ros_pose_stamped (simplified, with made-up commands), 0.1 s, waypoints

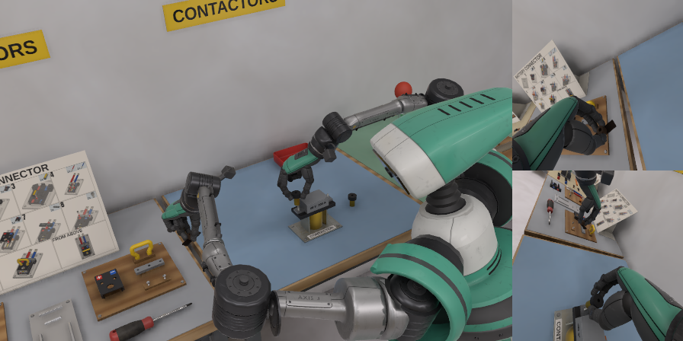R 521 -87 135, 2 2 -100, 87 48 3, 18, tips 16 31 124, 24 62 125, 6 64 125, -10 43 56, -22 42 51. L 674 180 122, 0 -1 -100, -100 7 0, 8, tips 15 -35 125, 24 -58 125, 6 -56 125, -10 -43 56, -22 -42 51. Base. Camera -111 856 896, 54 -67 -51, -81 -58 -9
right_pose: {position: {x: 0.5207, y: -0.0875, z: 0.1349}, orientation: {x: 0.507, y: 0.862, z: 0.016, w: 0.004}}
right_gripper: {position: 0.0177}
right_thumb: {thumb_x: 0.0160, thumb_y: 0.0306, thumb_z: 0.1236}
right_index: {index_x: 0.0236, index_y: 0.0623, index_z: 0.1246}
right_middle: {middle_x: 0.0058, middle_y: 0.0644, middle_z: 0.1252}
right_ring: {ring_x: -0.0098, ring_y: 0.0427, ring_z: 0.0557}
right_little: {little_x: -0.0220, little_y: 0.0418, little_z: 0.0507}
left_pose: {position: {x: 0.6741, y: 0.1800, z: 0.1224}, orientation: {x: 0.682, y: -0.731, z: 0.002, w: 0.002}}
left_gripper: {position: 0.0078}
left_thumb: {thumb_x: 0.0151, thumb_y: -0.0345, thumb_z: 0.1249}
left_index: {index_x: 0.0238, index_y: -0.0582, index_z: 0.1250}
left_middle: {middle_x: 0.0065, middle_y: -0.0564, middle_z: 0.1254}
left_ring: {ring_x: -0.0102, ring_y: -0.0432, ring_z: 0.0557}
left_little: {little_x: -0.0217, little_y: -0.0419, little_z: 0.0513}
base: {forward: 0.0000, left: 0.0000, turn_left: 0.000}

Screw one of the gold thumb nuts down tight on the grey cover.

right_pose: {position: {x: 0.5208, y: -0.0873, z: 0.1356}, orientation: {x: 0.505, y: 0.863, z: 0.016, w: 0.005}}
right_gripper: {position: 0.0029}
right_thumb: {thumb_x: 0.0140, thumb_y: 0.0426, thumb_z: 0.1206}
right_index: {index_x: 0.0227, index_y: 0.0578, index_z: 0.1237}
right_middle: {middle_x: 0.0063, middle_y: 0.0560, middle_z: 0.1222}
right_ring: {ring_x: -0.0107, ring_y: 0.0424, ring_z: 0.0559}
right_little: {little_x: -0.0217, little_y: 0.0418, little_z: 0.0507}
left_pose: {position: {x: 0.6738, y: 0.1792, z: 0.1221}, orientation: {x: 0.682, y: -0.731, z: 0.001, w: 0.006}}
left_gripper: {position: 0.0000}
left_thumb: {thumb_x: 0.0175, thumb_y: -0.0458, thumb_z: 0.1213}
left_index: {index_x: 0.0226, index_y: -0.0520, index_z: 0.1226}
left_middle: {middle_x: 0.0060, middle_y: -0.0523, middle_z: 0.1233}
left_ring: {ring_x: -0.0103, ring_y: -0.0435, ring_z: 0.0555}
left_little: {little_x: -0.0213, little_y: -0.0419, little_z: 0.0513}
base: {forward: -0.0001, left: 0.0003, turn_left: 0.001}
